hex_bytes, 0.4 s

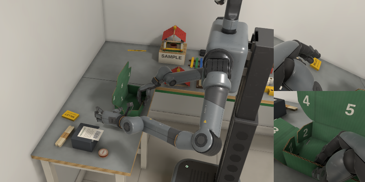R 28 1102 1328, -14 87 -48, -97 -2 25, 0, tips 16 39 123, 24 52 124, 6 52 125, -13 52 120. L -146 974 1125, -9 37 92, 100 0 10, 96, tips 17 13 122, 29 -106 123, 6 -107 125, -18 -107 121. Base. Camera 1152, 0 61 80, 100 1 0

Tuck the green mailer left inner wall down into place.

7E27FD84C800800800FFF8008008008008008008008008008008008008787E09B974780084A000800800800800800800800800800800800800800800800
